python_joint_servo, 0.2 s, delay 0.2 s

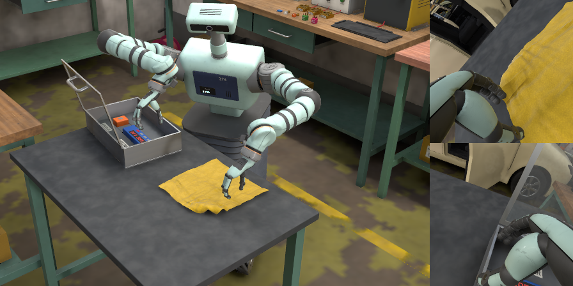R joints 133 57 -91 109 -134 105 -78, 585 -83 965, 21 30 -93, 68 -73 -9, 57, tips 13 5 105, 18 74 106, 4 75 105. L joints 103 66 -77 66 118 -61 10, 735 273 871, 1 0 -100, -89 46 -1, 48, tips 13 -9 105, 18 -69 106, 4 -70 105. Torso joints 102. Base. Camera 2095 699 1865, -81 -29 -50, -34 94 1
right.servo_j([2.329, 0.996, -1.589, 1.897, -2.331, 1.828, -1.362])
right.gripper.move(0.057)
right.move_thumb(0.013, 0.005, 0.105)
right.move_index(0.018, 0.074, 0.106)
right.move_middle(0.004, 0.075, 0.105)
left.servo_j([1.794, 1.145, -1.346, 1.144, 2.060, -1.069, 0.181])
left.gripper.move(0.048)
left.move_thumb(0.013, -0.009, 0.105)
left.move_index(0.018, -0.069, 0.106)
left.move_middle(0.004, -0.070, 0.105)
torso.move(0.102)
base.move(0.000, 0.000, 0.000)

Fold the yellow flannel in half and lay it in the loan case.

right.servo_j([2.311, 0.650, -1.660, 1.574, -2.302, 1.779, -1.566])
right.gripper.move(0.035)
right.move_thumb(0.014, 0.022, 0.103)
right.move_index(0.018, 0.061, 0.104)
right.move_middle(0.004, 0.067, 0.104)
left.servo_j([1.780, 1.147, -1.341, 1.150, 2.054, -1.050, 0.173])
